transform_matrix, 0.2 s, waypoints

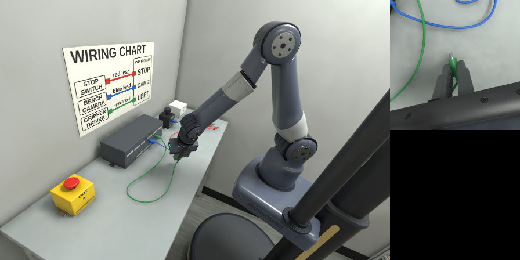R 420 211 57, 30 -16 -94, -46 -89 0, 11. Base. Camera 62 679 576, 46 -71 -53, -76 -62 18
matrix: 0.835 -0.462 0.301 0.420 -0.434 -0.887 -0.157 0.211 0.339 0.001 -0.941 0.057; gripper: 0.011
base: 0.000 0.000 0.000

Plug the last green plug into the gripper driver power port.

matrix: 0.914 -0.236 0.330 0.501 -0.222 -0.972 -0.080 0.096 0.340 0.000 -0.940 0.087; gripper: 0.000
